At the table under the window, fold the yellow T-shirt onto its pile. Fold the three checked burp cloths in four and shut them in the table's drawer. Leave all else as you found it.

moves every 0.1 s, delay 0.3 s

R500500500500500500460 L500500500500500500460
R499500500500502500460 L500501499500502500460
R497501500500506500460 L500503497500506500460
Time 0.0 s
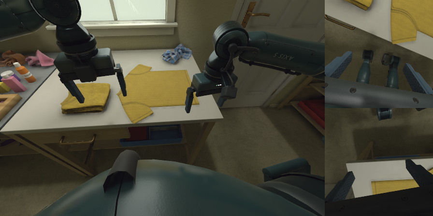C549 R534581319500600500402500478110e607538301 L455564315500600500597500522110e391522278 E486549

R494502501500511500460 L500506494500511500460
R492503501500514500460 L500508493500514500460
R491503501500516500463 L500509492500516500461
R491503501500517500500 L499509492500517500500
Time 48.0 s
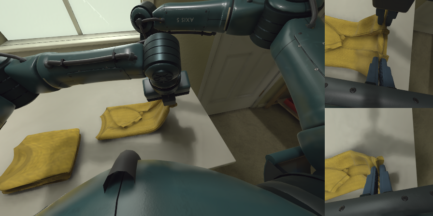C549 R499575344523597495597478514006e558518321 L504575323510589545598484510005e424537296 E486549

B500532500
B501535500
B501535500
B501534500
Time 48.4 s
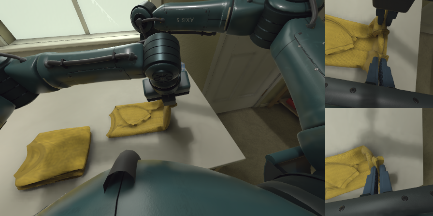C549 R499575344523597495597478514006e558518321 L504575323510589545598484510005e424537296 E486549

B500531500
B500527500
B500522500
B501516500
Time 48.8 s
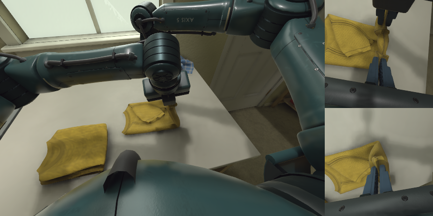C549 R499575344523597495597478514006e558518321 L504575323510589545598484510005e424537296 E486549

B500509500
hold
hold
hold
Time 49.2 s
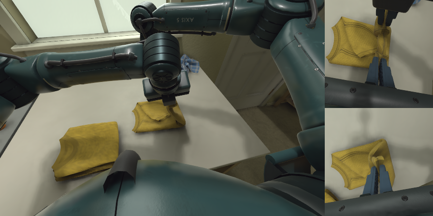C549 R499575344523597496596478514006e559518321 L504575323510589545598484510005e424537296 E486549

hold
hold
hold
hold
R495502500500500499500 L495502500500500499500
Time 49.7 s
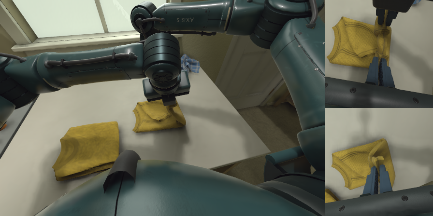C549 R499575344523597495597478514006e558518321 L504575323510589545598484510005e424537296 E486549

R489504500501500497500 L489504500501501497500
R483507500502500495500 L483507500501502495500
R481509500502499494500 L479509499502502494500
R480511500502499494500 L480511499502501494500
R481512499502500495500 L481513499502501494500
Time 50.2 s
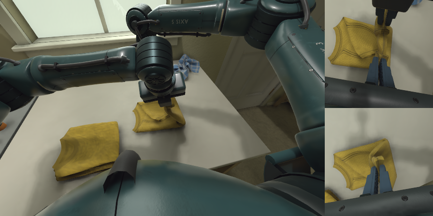C549 R496577344526597496596475513006e555519321 L501576323513588546598481509005e421538295 E486549

R483513499502500495500 L483514499501501494500
R484514499502499494500 L484515498501502494500
R485516498502499493500 L485517498502502494500
R486519498502500493500 L486519498502501493500
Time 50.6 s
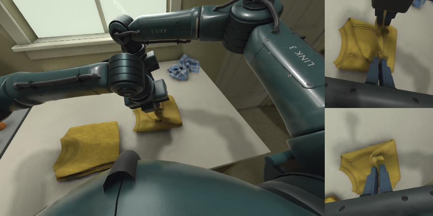C549 R488581344533594499593467513006e543521321 L492581322521585548596473506004e408544290 E486549

R488520499501500494500 L487520498501501493500
R489520498501499494500 L488520498501502494500
R491518499502499494500 L490519498502502495500e483512482
R492516499502500495500 L493516498502501495500e487509485
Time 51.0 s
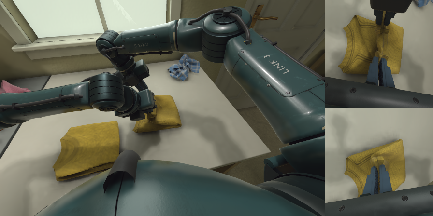C549 R482589343542591501590458513006e531525320 L486588322530582549593463504004e397551283 E486549

R495513499501500497500 L495513499
R497510499500500498500 L497509500500500498500
L499505500
hold
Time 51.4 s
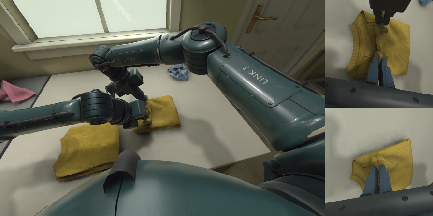C549 R478596343549587503586451512006e521531317 L482596321537578550590457501004e390557276 E486549

L500500500
hold
hold
hold
hold
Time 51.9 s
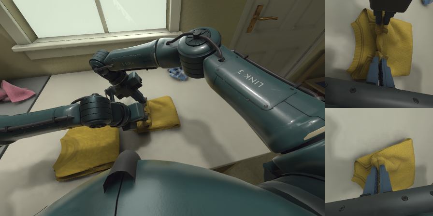C549 R478598343550586503586450512006e519533316 L482598321538578550590456501004e388559274 E486549

hold
R499502500500500502514 L499501500500500502515
R498503500499500505500 L499502500499500504500
R498504500498500506500 L499503500498499505500
R499503500498500506500 L499503499498499506500
R498503500499500506500 L498503499499499506500
R499503500499501506500 L498503500499499505500
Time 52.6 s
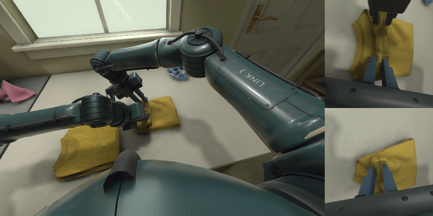C549 R477598343547588502587453513020e521533317 L482598321536579550591458501017e389558275 E486549

L499502500499499503500
R500501500
hold
hold
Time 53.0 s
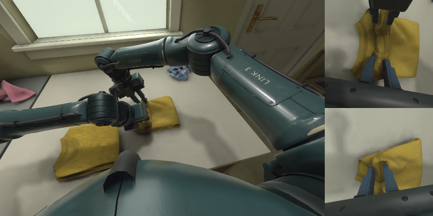C549 R477600343539592500591461513020e525533319 L481599321528583548594466504019e392557278 E486549

hold
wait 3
R499501500499500503500 L499501500499499503500
R497502499499500506500 L497502500498499506500
R495503499498500509500 L495503499498498509500
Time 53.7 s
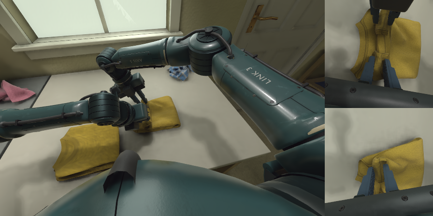C549 R477600343539592500591462513020e525533319 L481599321527583548594467504019e392557278 E486549

R493503499497500511500 L492503499498497511500
R490503498497500512500 L490503499497497512500
R488502498497501512500 L489503498496497512500
R486502498497501512500 L486503498497497512500
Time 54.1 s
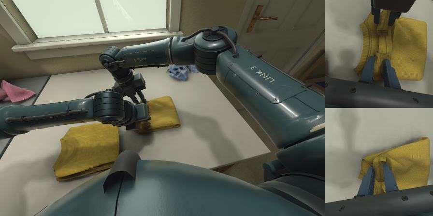C549 R475601342530595498595471514020e528533320 L479600321518587547597476507019e395556280 E486549

R484502498497501512500 L483502497497497512500
R481501497498500511500 L482500497498498510500e501489503
R480498497499500509500 L481498497498499508500
R483492497499500505500 L482492498499499505500
